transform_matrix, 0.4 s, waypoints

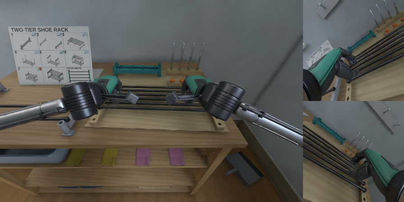R 570 -132 103, 43 0 -90, 90 0 43, 23, tips 15 28 124, 23 66 125, 7 66 125, -10 40 66, -21 39 60. L 570 129 103, 43 0 -91, -91 0 -43, 23, tips 15 -28 125, 24 -66 125, 6 -67 125, -10 -40 66, -21 -39 60. Base. Head 0 27. Camera 198 -2 402, 75 0 -66, 0 -100 0
right matrix: 0.001 0.903 0.430 0.570 1.000 -0.001 -0.001 -0.132 -0.001 0.430 -0.903 0.103; gripper: 0.023; thumb: 0.015 0.028 0.124; index: 0.023 0.066 0.125; middle: 0.007 0.066 0.125; ring: -0.010 0.040 0.066; little: -0.021 0.039 0.060
left matrix: -0.001 -0.905 0.425 0.570 -1.000 0.002 0.002 0.129 -0.002 -0.425 -0.905 0.103; gripper: 0.023; thumb: 0.015 -0.028 0.125; index: 0.024 -0.066 0.125; middle: 0.006 -0.067 0.125; ring: -0.010 -0.040 0.066; little: -0.021 -0.039 0.060
base: 0.000 0.000 0.000
head: 0.002 0.471

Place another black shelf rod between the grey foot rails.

right matrix: 0.001 0.903 0.430 0.570 1.000 0.000 -0.003 -0.131 -0.003 0.430 -0.903 0.103
left matrix: -0.001 -0.905 0.425 0.570 -1.000 0.001 -0.001 0.130 0.000 -0.425 -0.905 0.102; thumb: 0.015 -0.027 0.124; ring: -0.010 -0.040 0.065; little: -0.021 -0.039 0.059
base: 0.000 -0.021 0.000
